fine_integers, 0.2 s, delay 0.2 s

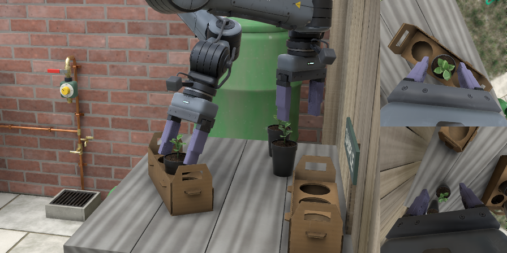R 318 -167 161, 0 0 -100, -98 -19 0, 75. L 60 -132 83, -39 -16 -91, -38 93 0, 72. Base. Camera -243 -1081 439, 31 91 -28, 94 -33 0
31807,-16698,16079,24258,-19942,-43,7506,6026,-13167,8291,5212,-26607,1190,7157,0,0,0

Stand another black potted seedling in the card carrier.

34070,-9355,15477,24264,-19945,-35,7505,5802,-11354,14585,4790,-26970,1053,7157,7,-2,4
